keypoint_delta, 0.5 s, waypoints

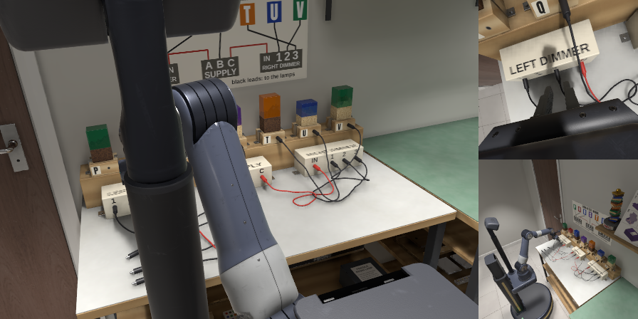R -282 524 931, -15 90 41, 94 0 33, 24. Base. Camera 621, -2 43 90, 100 5 0

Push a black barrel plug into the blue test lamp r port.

R539465453466501436439501486 B500500500
